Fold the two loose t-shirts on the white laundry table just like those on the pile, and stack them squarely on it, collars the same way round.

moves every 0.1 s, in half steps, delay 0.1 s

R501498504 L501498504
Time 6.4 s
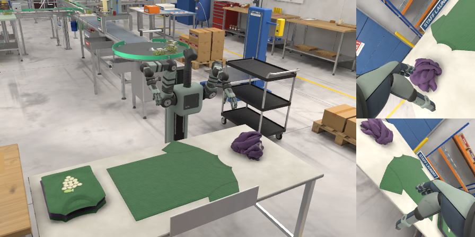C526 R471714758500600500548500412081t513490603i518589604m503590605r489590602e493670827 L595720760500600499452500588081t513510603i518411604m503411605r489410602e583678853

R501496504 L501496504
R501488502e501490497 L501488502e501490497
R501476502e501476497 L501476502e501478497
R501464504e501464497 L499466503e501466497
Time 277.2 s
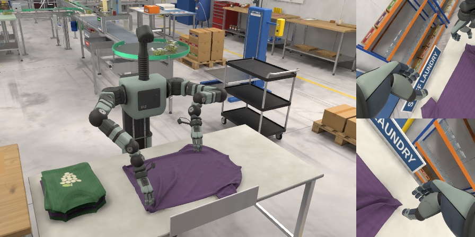C526 R472765563500600500546500411041t513513605i518565605m503566605r490566602e407675609 L529720611502598483488517598035t512484604i518437605m504437605r490436603e567675694

Re496516501 L499536503e499540498
Re496520501 L499540503e499542498
Re496520501 L499540503e499542498
Re497520503 L499542503e500544500
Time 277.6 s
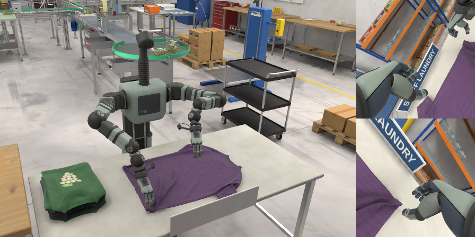C526 R472765563500600500546500411041t513513605i518565605m503566605r490566602e405679609 L529728611502598483488517598035t512484604i518437605m504437605r490436603e567683694

Re497520503 L499544503e500546500
Re499520503 L501544502e500544500
Re499520503 L501542502e500544500
Re499520503 L501538502e499542498
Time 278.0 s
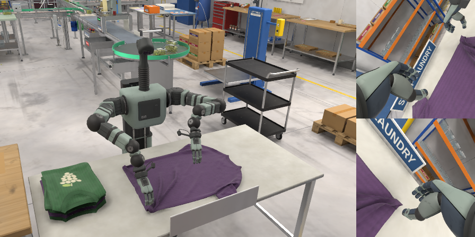C526 R472765563500600500546500411041t513513605i518565605m503566605r490566602e403683610 L529738611502598483488517598035t512484604i518437605m504437605r490436603e567692694

Re500518504 L499536503e499538498
Re500522504 L499538503e499540498
Re500524504 L499536503e499542498
Re500524504 L499532503e499542498
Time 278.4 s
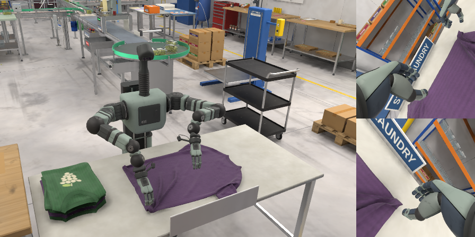C526 R472765563500600500546500411041t513513605i518565605m503566605r490566602e402687611 L529746611502598483488517598035t512484604i518437605m504437605r490436603e567701694

Re501522504 L499530503e499538498
Re501518504 L499526503e499532498
Re503514503 L499522503e499526498
R501500502e503512503 L499518503e499520498
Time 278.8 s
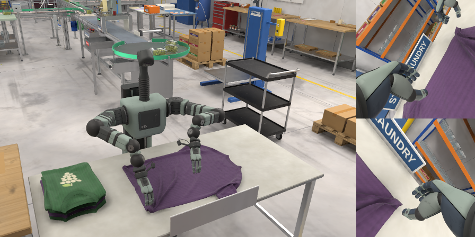C526 R472765563500600500546500411041t513513605i518565605m503566605r490566602e401691612 L529752611502598483488517598035t512484604i518437605m504437605r490436603e567709694

Re504510500 L499514503e499516498
L499508503
L499504503
hold
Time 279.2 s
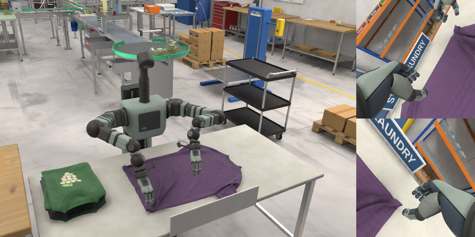C526 R472765563500600500546500411041t513513605i518565605m503566605r490566602e401692612 L529755611502598483488517598035t512484604i518437605m504437605r490436603e567712694

hold
R499500503
hold
Rt500503500i500498500m500499500r500498500 L503500501
R501500504i500499500r500497500 L516502498500496500500
R502502506t500510498i500495499m500497499 L534506494503492501500
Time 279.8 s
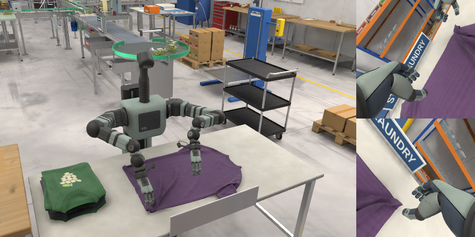C526 R472765563500600500546500411039t513514605i518565605m503566605r490565602e401693612 L529755611502598483488517598035t512484604i518437605m504437605r490436603e567712694

R505504509t500502500i500498500m500497500 L555512488503488501500
R508504510t500506499i500496500m500498500 L572516481503486501500
R510504509500498500500t500497500i500501500 L582518480504484500500
R508504510i500501500 L584518479504484500500e503510501
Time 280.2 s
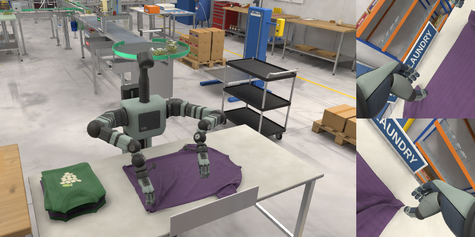C526 R473766564500600501546500411030t513519604i518561605m504563605r490563602e402693612 L542758607503599485479515597035t512484604i518437605m504437605r490436603e568712696

R508506510 L582516480504482500500e498514494
R508506510 L582516480503482501500
R508504510 L582516480503482501500
R508502510498498501500 L582516480503484501500
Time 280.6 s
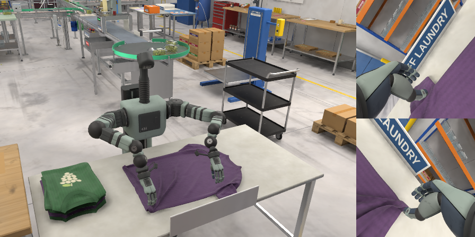C526 R475767566500600501547500412034t513516604i518563605m504563605r490563602e403694612 L560762602503599489466511594035t512484604i518437605m504437605r490436603e568714696

R508506510 L582518480504484500500
R508506510 L582518480504482500500
R505504509 L566512484503486501500
R504502505 L547508489502490499500
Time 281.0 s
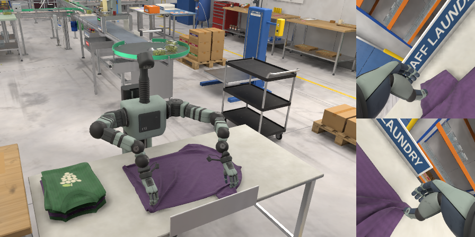C526 R477769567500600500548500412034t513516604i518563605m504563605r490563602e405694612 L578766598503600493455508589035t512484604i518437605m504437605r490436603e566714692

R501500504 L526502495
L509500501500498500500
hold
hold
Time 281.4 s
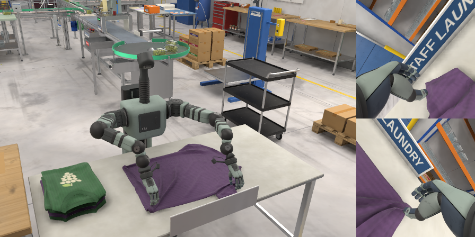C526 R478769568500600500548500412034t513516604i518563605m504563605r490563602e405694612 L583767597503600494452507588035t512484604i518437605m504437605r490436603e564714690

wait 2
R496500501 L496498501
hold
L496498501
L496498501
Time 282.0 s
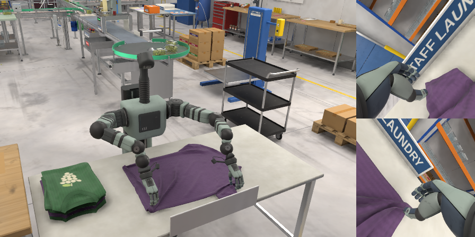C526 R477769568500600500548500412034t513516604i518563605m504563605r490563602e405694612 L582767597503600494452507588035t512484604i518437605m504437605r490436603e564714689

hold
hold
R496504501 L497504503500504500500
R494512500 L496512506503508501500
R489520500 L496524508504514500500
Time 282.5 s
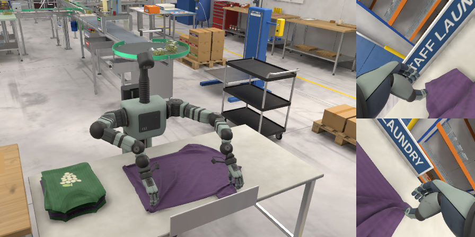C526 R477769568500600500548500412034t513516604i518563605m504563605r490563602e405694612 L582767596503600494453507588035t512484604i518437605m504437605r490436603e564714689

R487526500 L495530508505520502500
R487530500 L495532508506522504500
R489530500 L496530508508522504500
R491530499 L497528503504518500500
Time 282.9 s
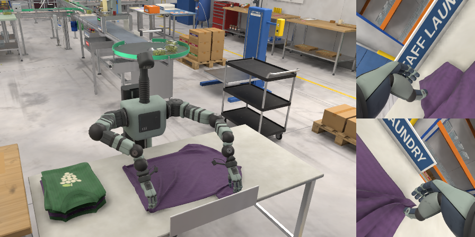C526 R475775567500600500548500412034t513516604i518563605m504563605r490563602e404697611 L581773598501600498465503594035t512484604i518437605m504437605r490436603e564716690

R496532500 L497528503503514501500
R498526501 L497526503501510502500
R499518503 L499518503500506500500
R499510503 L499510503
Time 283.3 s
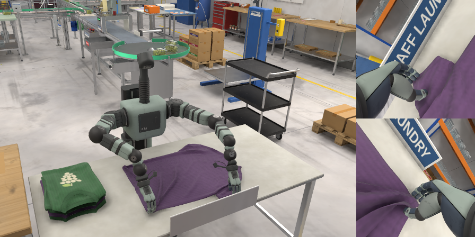C526 R474781567500600500548500412034t513516604i518563605m504563605r490563602e404700610 L581780598500600500475500597035t512484604i518437605m504437605r490436603e563718688

hold
hold
hold
R499502503i500499500m500499500r500498500 L499502503t500499500i500501500m500501500r500502499
Rt500504500i500496500m500495500r500495500 L499504503t500495500i500505500m500504500r500506499
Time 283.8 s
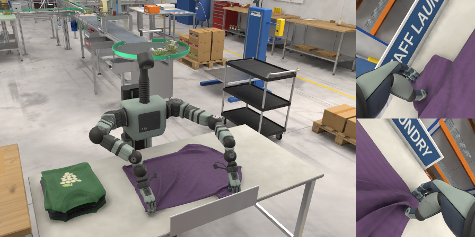C526 R474782567500600500548500412034t513516604i518563605m504563605r490563602e404701610 L581781598500600500476500597035t512484604i518437605m504437605r490436603e563718688

L499504503m500505500
Ri500496500m500495500r500495500 L497502503i500505500
Rt500503500i500496500m500495500r500495500 L498502505t500495500i500505500m500505500r500504500
Rt500503500i500496500m500495500r500495500 Li500505500m500505500r500504500
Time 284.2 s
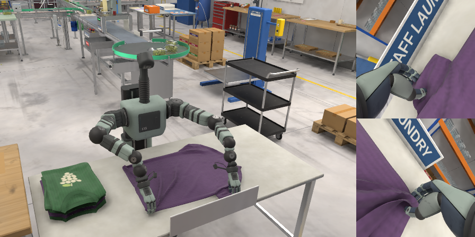C526 R474782567500600500548500412027t513519604i518559605m504558605r490558602e404701610 L581781598500600500476500597027t512481604i518442605m504441605r490442602e563719688

Ri500496500m500495500r500495500 Lt501495500i500505500r499504500
R497502503t500503500i500496500m500495500r500495500 L498502505t501495500i500505500m500505500r499504500
Rt500503500i500496500m500495500r500495500 Lt500495500i500505500m500505500r500504500e498512501
Rt500504500i500496500m500495500r500495500 Lt500495500i500506500r500504500
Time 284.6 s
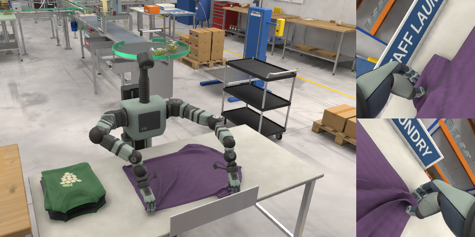C526 R474782567500600500548500412019t513522604i518555605m504552605r490552602e404701610 L581781599500600500476500597018t512477605i518448606m504446605r489446602e563719688

Ri500496500m500495500r500495500 Lt500494500i500506500m500505500r500504500
Rt499504500i500496500m500495500r500495500 L498502505t501494500i500506500m500505500r500504500
R499502503t499504500i500496500m500495500r500494500 Lt501493499i500507499m500505500r500504500
Rt500504500i500496500m500495500r500494500 Lt501492500i500507499m500505500r500504500
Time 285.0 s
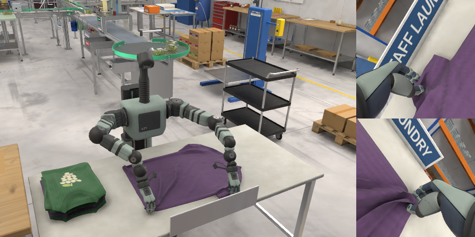C526 R474782567500600500548500412011t513525604i518550605m504546605r490546603e404701610 L581781599500600500476500597008t512473605i518453606m504452605r489451602e563720689

R499502503500498500500t500505500i500496500m500495500r500494500 L497504503t500492499i500507498m500505500r500504500
Rt500505500i500496500m500495500 Lt500497499m500506499r500505500
Rt500505500i500495500m500495500 Li499502499m500507499r500505500
Rt500507500i500495500m500496499 Lt501488497i499505498m500503498r500506500
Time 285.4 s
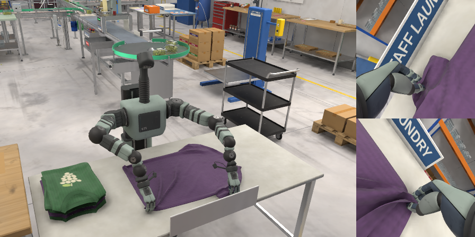C526 R474782567500600500548500412003t513528605i518546605m503541606r490539603e404701610 L580781599500600500476500597004t512472606i519457606m503456606r489456602e564720689

Rt500502499i500494499 Lt503475492i498510496m500505497
R497504503i500493498 Lt504465485i498517492m501507495
Rt501517495i499491497m501494497 L499504503t505463482i498520491m501509495
Rt503529489i498487494m501491495 Li498520490m501510494
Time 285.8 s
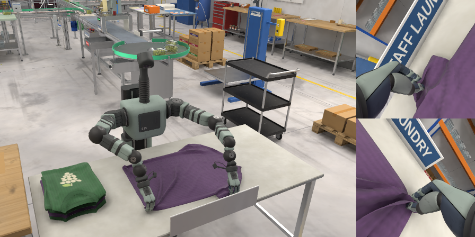C526 R474782567500600499548499413002t512527605i518542606m503540607r490539603e404701610 L580781599500600500476500597002t512470606i517456606m503457606r489461602e564720689

Rt505537482i498483491m501489493
Rm501488493 Li498520490m501511494
Lt505465482
hold
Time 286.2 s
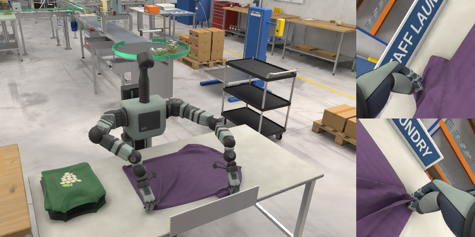C526 R474782567500600500548500413000t513529605i518542606m504541607r490539603e404700610 L581781599500600500476500597000t512470606i518456606m502457605r489462602e564720689

Rt505535482
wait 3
R496500501 L497490503
R496494501 L498474505
R495486504 L495454510500498500500
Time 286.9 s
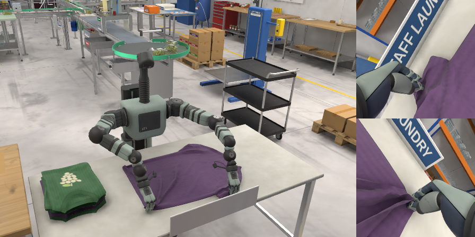C526 R474782567500600500549500413000t512529605i517543606m502541607r490539603e404700610 L580780599500600500476500597000t512469605i518456606m503457606r489462602e564719689

R495478508 L491438516
R494474513 L489430523
R492474514 L486432526500498500500
R492476514e490496502 L486438531500496500500
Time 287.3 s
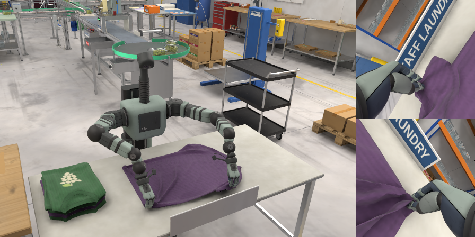C526 R473778569500600500548500413000t512530605i517542606m502541607r490539603e402698611 L579768603500600500475500597000t512469605i518456606m503457606r489462602e566714693

R492480518 L484442536
R489480521 L481446541500498500500
R487480522 L478452544500498500500e513486529
R488482524 L476456550e513490529
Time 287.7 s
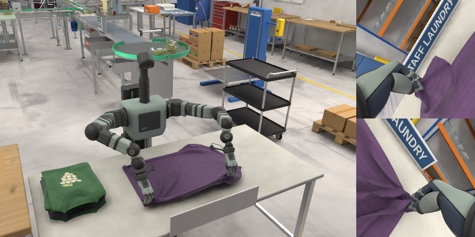C526 R471774572500600500548500413000t512530605i517542606m502541607r490539603e399696612 L576756610500600500473500596000t512469605i518456606m503457606r489462602e570708700

R486484526 L475460554500498500500e514486537
R486484526 L475464554e512474538
R485486529 L474470557501498502500e510466543
R485488529 L473476559501496502500e508466544
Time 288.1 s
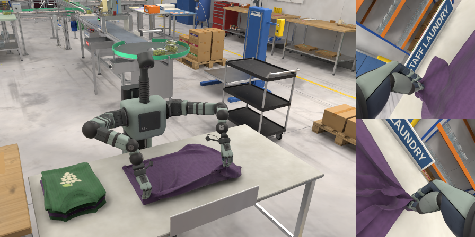C526 R468771578500600500548500412000t512530605i517542606m502541607r490539603e395694613 L571748621500600499472501596000t512469605i518456606m503457606r489462602e573705708

R485492529 L470484563e507470547
R485496529 L471494564502498499500e506476549
R483498530 L471500564502498499500e505484547
R483500530 L470504563e504490545
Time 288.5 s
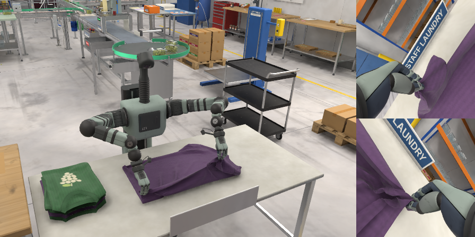C526 R465770584500600500548500413000t512530605i517542606m502541607r490539603e392693614 L565746634500600500470500595000t512469605i518456606m503457606r489462602e575698719

R483500530 L470508563501498502500e502490546
R483502530 L472514562501496502500e502496544
R485504529 L473522559
R488508526 L475534552500498500500
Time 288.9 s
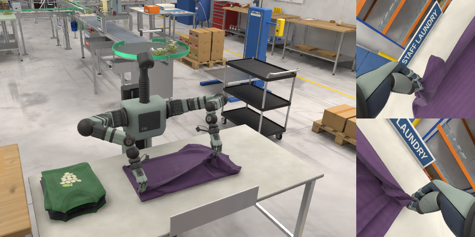C526 R462770590500600500548500412000t512530605i517542605m502541607r490539603e389693615 L559748647500600500468500595000t512469605i518456606m503457606r489462602e576696730

R489512523 L477542547500498500500
R488516519 L481550539
R489518515 L484556532500498500500
R492520514 L488562526
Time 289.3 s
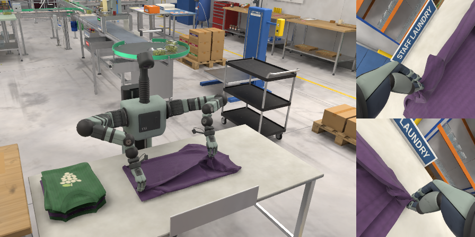C526 R460773594500600500548500412000t512530605i517542605m502541607r490539603e388693615 L555758656500600500467500594000t512469605i518456606m503457606r489462602e576701737

R495520510 L491562521500498500500
R496516508 L494552513500498500500
R497512503 L496538508500498500500
L497518503
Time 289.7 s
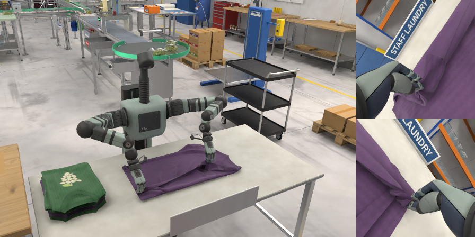C526 R459777596500600500548500412000t512530605i517542605m502541607r490539603e388695614 L554770659500600500465500594000t512469605i518456606m503457606r489462602e577706739

R498502501
L498498501
hold
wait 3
L499484498
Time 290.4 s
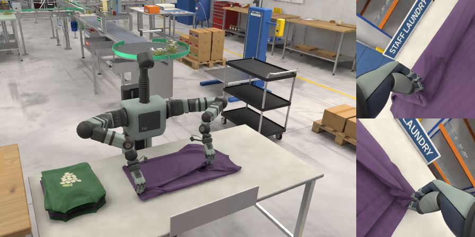C526 R459777596500600500548500412000t512530605i517542605m502541607r490539603e388696614 L553771659500600500465500594000t512469605i518456606m503457606r489462602e577707739

L504466492
L506450483
L512440474
L516440464
